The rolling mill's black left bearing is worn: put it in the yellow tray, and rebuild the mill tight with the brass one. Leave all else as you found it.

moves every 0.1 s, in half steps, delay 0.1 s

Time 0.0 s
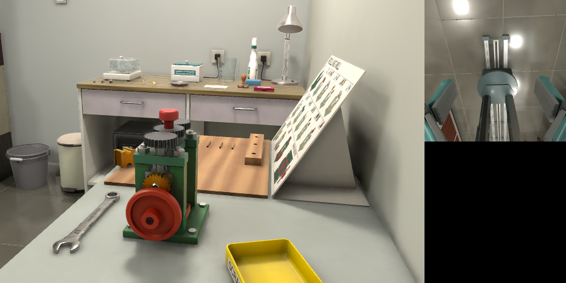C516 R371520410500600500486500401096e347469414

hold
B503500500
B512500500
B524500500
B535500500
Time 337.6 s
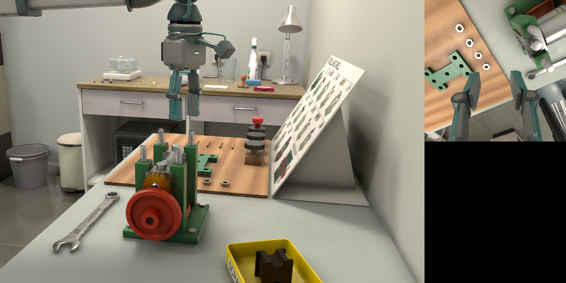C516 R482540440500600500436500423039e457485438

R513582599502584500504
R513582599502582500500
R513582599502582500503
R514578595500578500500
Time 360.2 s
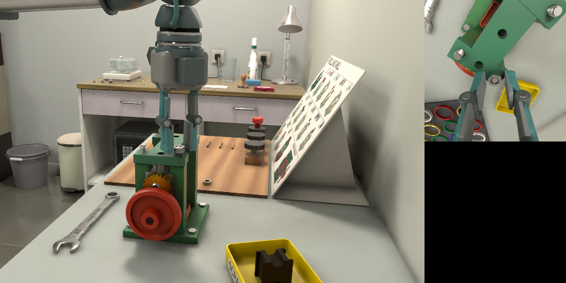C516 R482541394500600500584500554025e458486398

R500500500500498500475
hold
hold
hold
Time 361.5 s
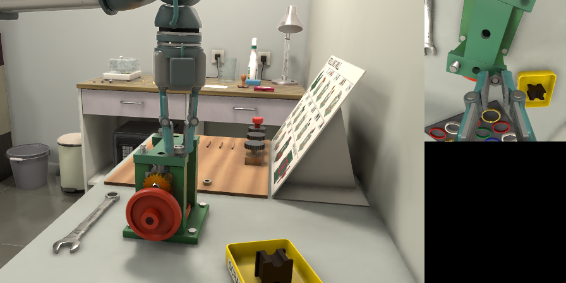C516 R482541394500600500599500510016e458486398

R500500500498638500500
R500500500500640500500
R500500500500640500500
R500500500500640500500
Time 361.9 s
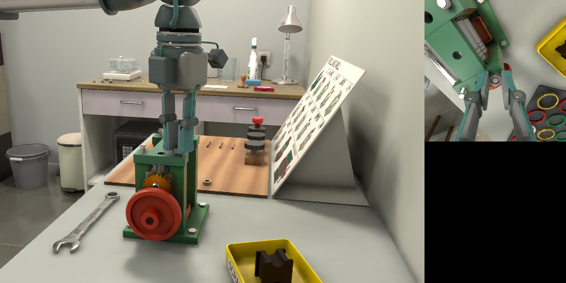C516 R482541394500600500575500433016e457486398

R500500500500640500500
R502500500500640500500
R502500500500640500500
R502500500500640500500
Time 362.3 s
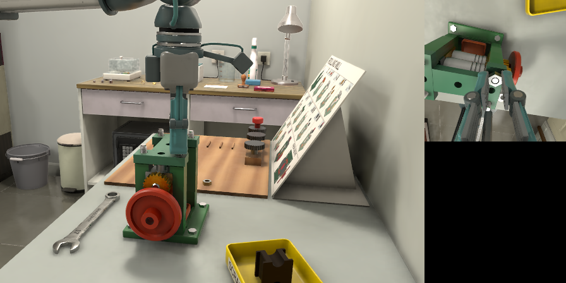C516 R482541394500600500501500400016e457486398

R502500500500640500500
R502500500500638500500
R500500500500638500500
R500500500500640500500
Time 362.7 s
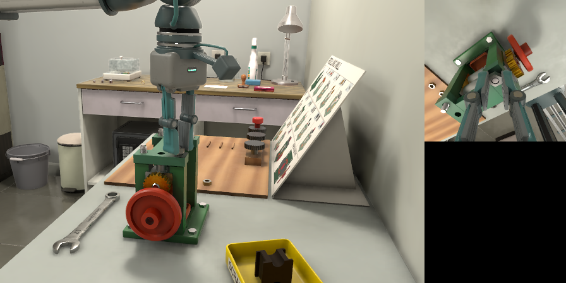C516 R482541394500600500427500432016e458486398

R500500500498640500500
R500500500498640500500
R500500500498640500500
R500500500500640500500
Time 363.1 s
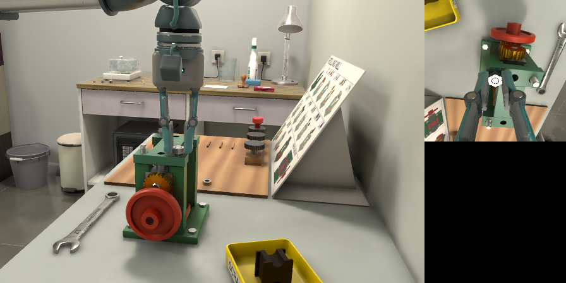C516 R482541394500600500400500509016e458486398

R500500500500640500500
R500500500500638500500
R500500500500636500500
R500500500498624500500
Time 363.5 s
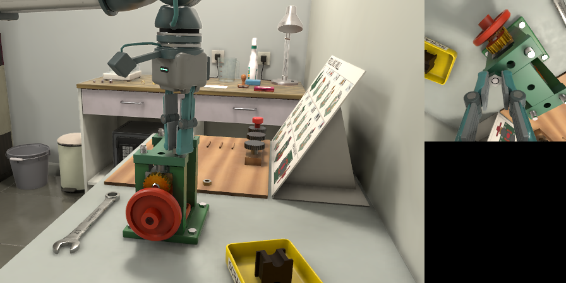C516 R482541394500600500440500580016e458486398

R500500500498604500510
R500500500500566500509
R500500500500532500500
hold
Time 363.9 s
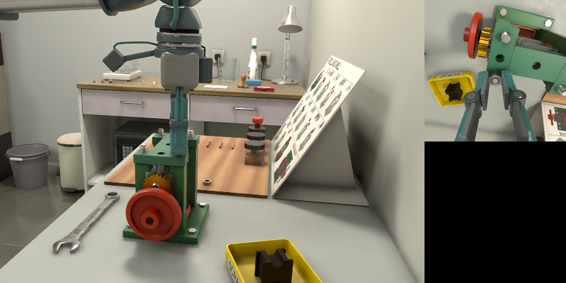C516 R482541394500600500491500600020e458486398

hold
hold
R500500500500494500500
R500500500500458500500
R500500500500418500500
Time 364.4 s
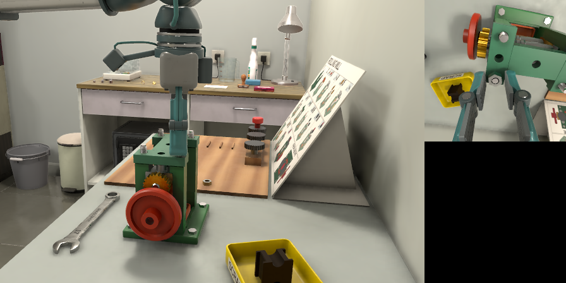C516 R482541394500600500493500600025e458486398

R500500500500384500500
R500500500500370500500
R500500500500362500500
R500500500500360500500
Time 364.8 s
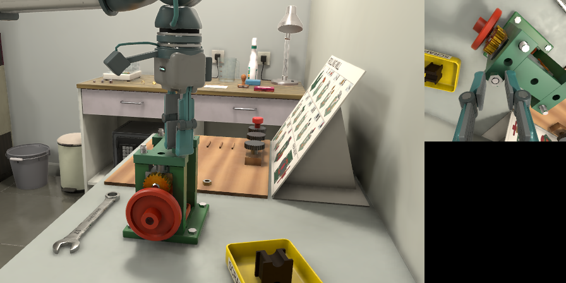C516 R482541394500600500439500579025e458486398

R500500500500360500500
R500500500500362500500
R500500500500362500500
R500500500500360500500
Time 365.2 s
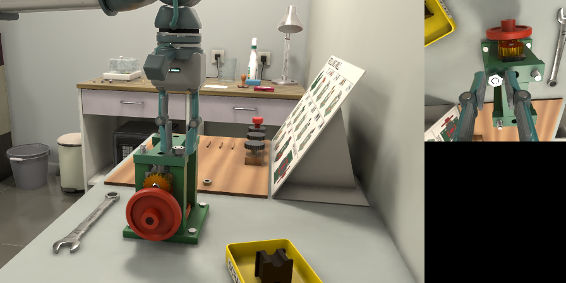C516 R482541394500600500400500508025e457486398

R500500500500360500500
R500500500500360500500
R500500500500360502500
R500500500500360502500
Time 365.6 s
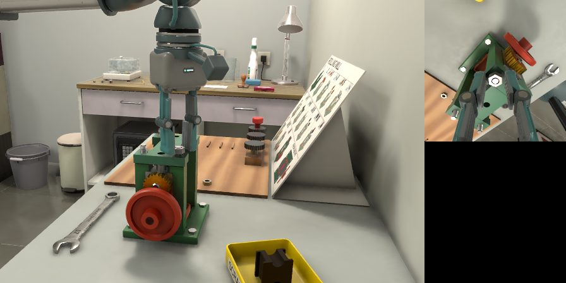C516 R482541394500600500427500432025e457486398

R500500500500360500500
R500500500500362500500
R500500500500362500500
R500500500500360500500
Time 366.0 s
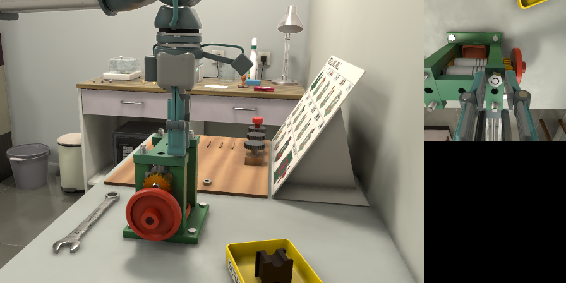C516 R482541394500600500502500400025e457486398

R500500500500360500500
R500500500500360500500
R500500500500360500500
R500500500500360500500
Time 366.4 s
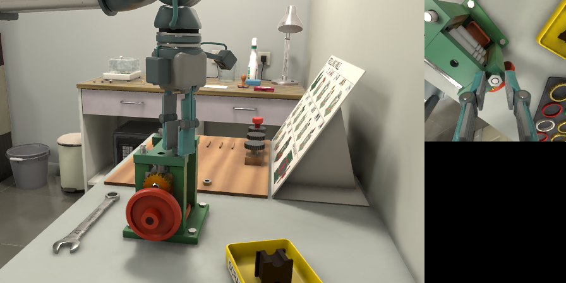C516 R482541394500600500575500434025e457486398

R500500500500360500500
R500500500500364500500
R500500500500378500500
R500500500500398500500
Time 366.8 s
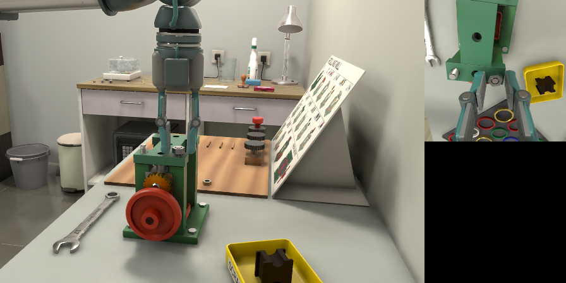C516 R482541394500600500599500511025e457486398

R500500500500434500500
hold
R500500500500490500500
R500500500500498500475
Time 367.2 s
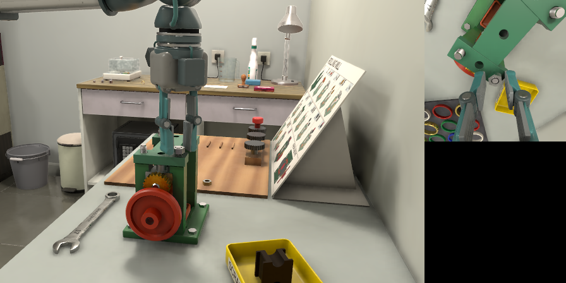C516 R482541394500600500584500555025e457486398

hold
hold
hold
hold
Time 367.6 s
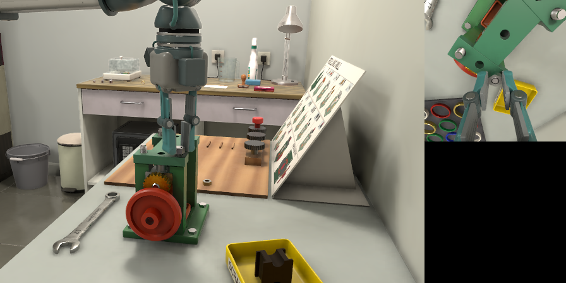C516 R482541394500600500583500556017e457486398

hold
hold
hold
R500500500500542500500
R500500500500584500500
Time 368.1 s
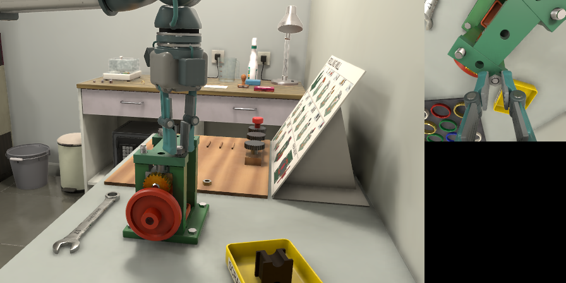C516 R482541394500600500583500555016e457486398

R500500500500618500500
R500502500500632500500
R500502500500638500500
R500502500500638500500
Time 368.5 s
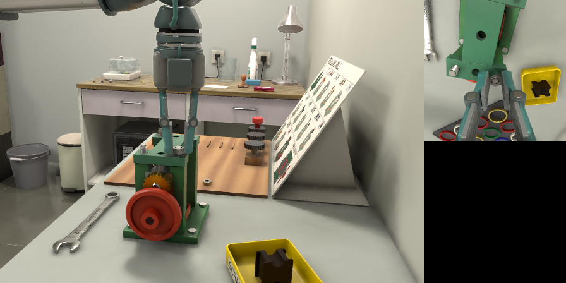C516 R482541394500600500600500500016e457486398

R500502500500638500500
R500502500500640500500
R502502500500640500500
R502502500500640500500
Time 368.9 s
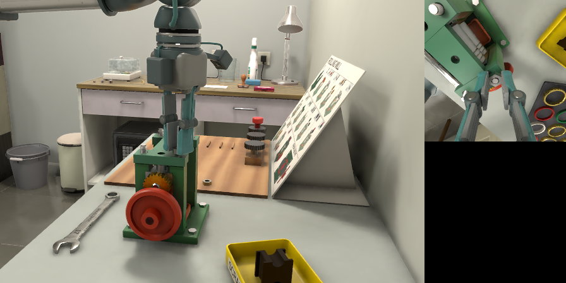C516 R482542394500600500567500426016e457486398

R502502500500640500500
R502502500500640500500
R502502500500640500500
R502502500500640500500
